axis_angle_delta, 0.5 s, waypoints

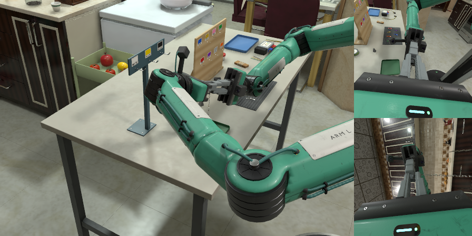R 566 42 299, 40 85 33, 16 29 -94, 12. L 575 61 313, -39 -85 -34, -91 42 -1, 11. Camera 371 952 811, 27 -78 -56, -94 -33 1

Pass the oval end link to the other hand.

right position: -0.1 -0.2 0.0; rotation: -0.16 -0.98 0.12 0.1; gripper: 1.2
left position: -0.1 -0.1 0.0; gripper: 0.0
